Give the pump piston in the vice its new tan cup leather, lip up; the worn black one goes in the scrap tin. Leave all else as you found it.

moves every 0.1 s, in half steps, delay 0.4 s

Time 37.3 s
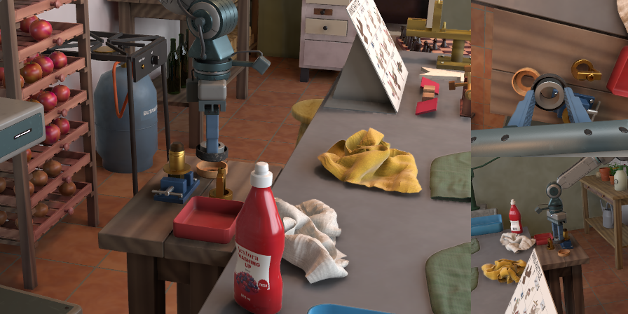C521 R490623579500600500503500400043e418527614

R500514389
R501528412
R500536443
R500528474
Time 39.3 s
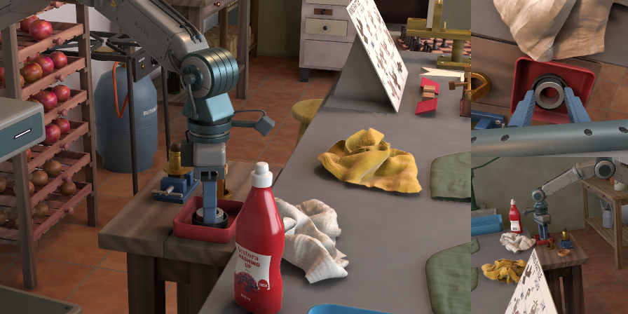C521 R490636536501600499503499400043e424549588

R500508500
R500514500
R500506500
R500498500
R500496500
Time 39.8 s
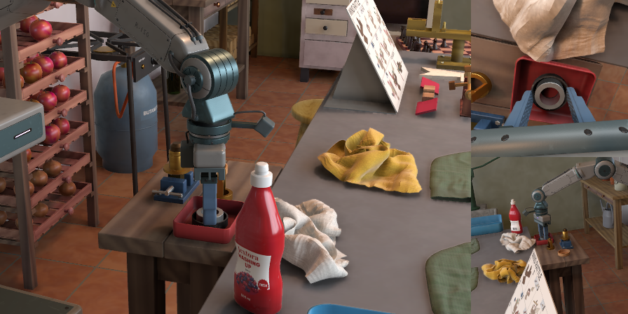C521 R490637536501600499503499400050e424549588

hold
R500498500500500500484
hold
hold
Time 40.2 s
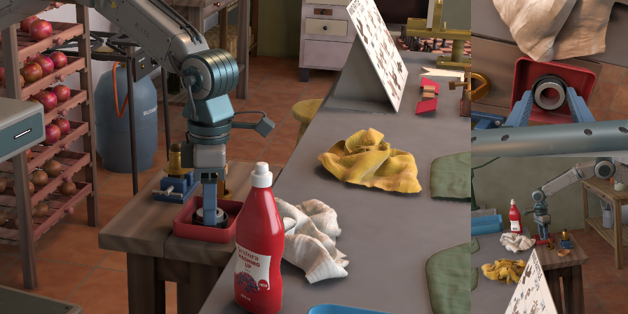C521 R490637536500600499503499400050e424549588

hold
R500496500
R500482500
R500468500
R500472500
R502486499
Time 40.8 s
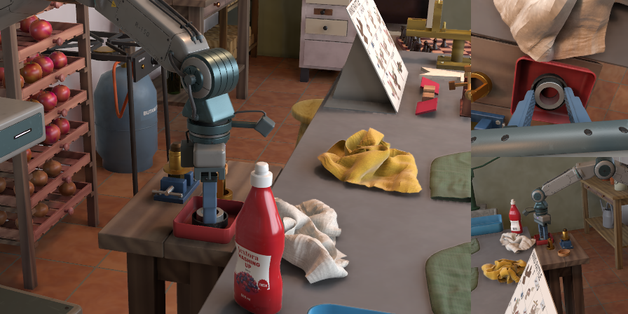C521 R490636536500600499503499400043e424549588

hold
hold
R497478503
R499458511
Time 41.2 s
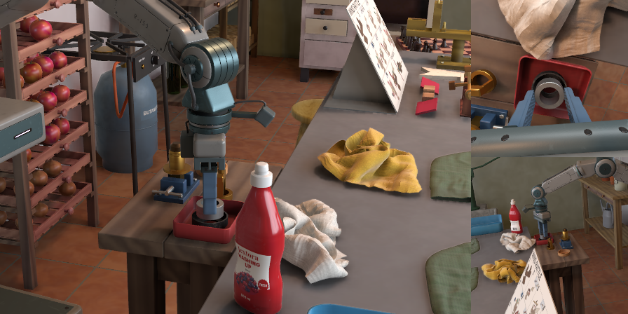C521 R490632536501600499503499400043e424547588

R498444542
R500448577
R500458602
R498474609
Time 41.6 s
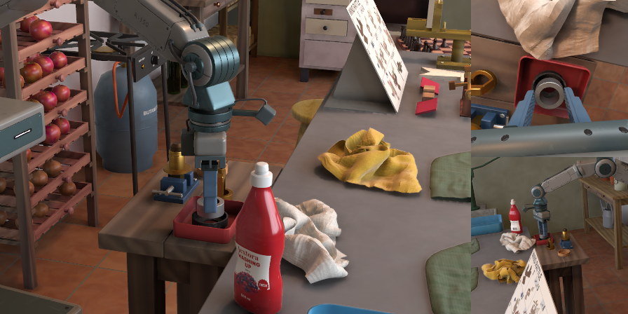C521 R490631536500600499503499400043e423547589

R498488612
R498496612
R498504612
R498514612
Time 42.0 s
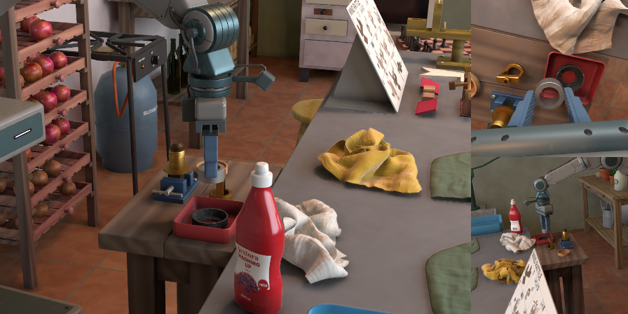C521 R490621550501600499503499400043e420536598

R500528608e495486548
R500542598e501496540
R499550565e510506525
R500550531e514514511
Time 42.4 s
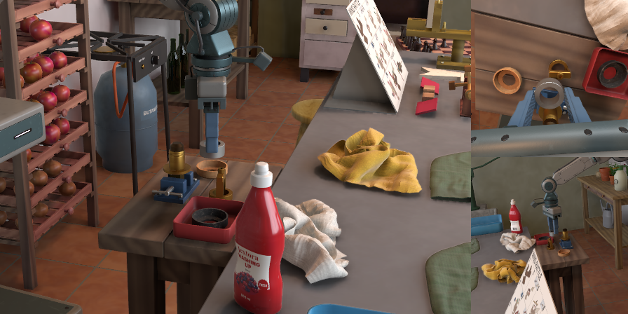C521 R490620573501600499503499400043e417527611

R499534506500500500500e513512500
R498514501
hold
hold
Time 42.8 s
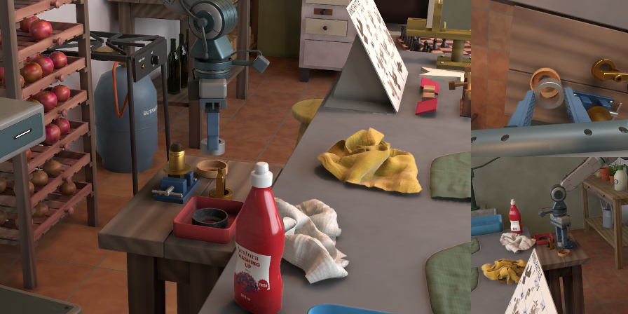C521 R490628592501600499503499400043e417526620

R500512497
R500522497
R499528498
R499520498
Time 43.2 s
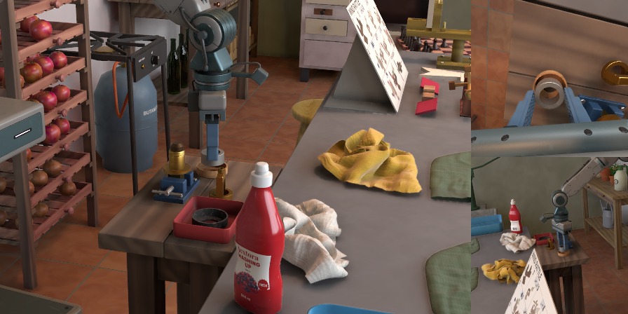C521 R490632593501600499503499400043e419528620

R499512498
hold
hold
R500502500500500500522
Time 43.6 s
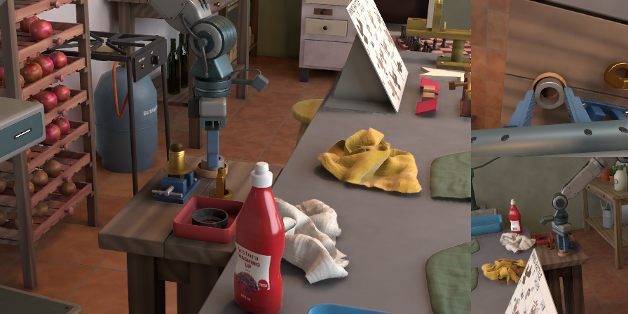C521 R490636593500600499503499400043e420529620

hold
hold
hold
R500486500
